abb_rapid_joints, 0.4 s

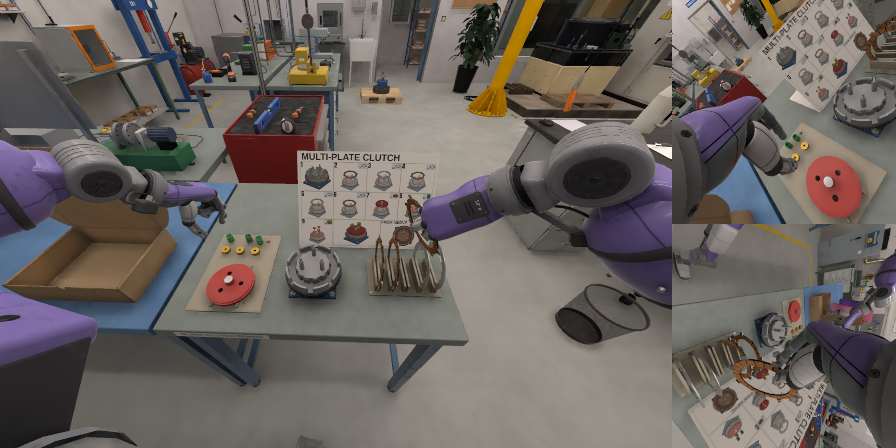R joints 63 48 -46 123 80 -75 -73, 418 -82 1140, 68 12 -73, -46 84 -29, 0, tips 15 40 124, 25 52 125, 6 53 125, -10 42 56. L joints 49 98 -54 120 78 -40 17, 368 381 1073, 0 0 -100, -98 22 0, 22, tips 15 -21 125, 15 -72 126, 6 -43 74, -10 -40 66. Torso joints 539. Base. Head 14 45. Camera 83 19 1437, 69 17 -70, 24 -97 0
T_ROB_R: MoveAbsJ [63.1,47.5,-46.3,123.1,80.3,-74.6,-73.4], vmax, fine, tool0;
T_ROB_R: g_MoveTo 0.0;
T_ROB_R: Set_thumb [15.5,40.0,123.7];
T_ROB_R: Set_index [25.2,52.3,124.7];
T_ROB_R: Set_middle [6.2,52.7,125.2];
T_ROB_R: Set_ring [-10.3,42.3,56.0];
T_ROB_L: MoveAbsJ [48.6,98.2,-54.2,120.0,78.4,-40.2,17.0], vmax, fine, tool0;
T_ROB_L: g_MoveTo 21.6;
T_ROB_L: Set_thumb [15.2,-21.2,124.6];
T_ROB_L: Set_index [15.3,-72.0,125.6];
T_ROB_L: Set_middle [6.3,-43.4,74.1];
T_ROB_L: Set_ring [-9.9,-40.3,66.1];
Set_torso [538.9];
Set_base [0.0,0.0,0.0];
Set_head [13.8,44.6];

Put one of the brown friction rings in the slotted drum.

T_ROB_R: MoveAbsJ [65.9,42.4,-52.5,128.7,71.9,-77.9,-78.5], vmax, fine, tool0;
T_ROB_R: Set_thumb [19.3,69.9,108.8];
T_ROB_R: Set_index [20.2,38.7,118.2];
T_ROB_R: Set_middle [5.1,38.5,117.1];
T_ROB_R: Set_ring [-10.3,41.9,56.7];
T_ROB_L: MoveAbsJ [48.6,98.3,-54.2,120.0,78.4,-40.2,17.1], vmax, fine, tool0;
T_ROB_L: g_MoveTo 21.3;
T_ROB_L: Set_thumb [15.2,-21.4,123.8];
T_ROB_L: Set_index [15.6,-72.7,125.1];
T_ROB_L: Set_middle [6.2,-43.5,74.2];
T_ROB_L: Set_ring [-9.9,-40.3,66.2];
Set_base [-0.1,-0.1,0.0];
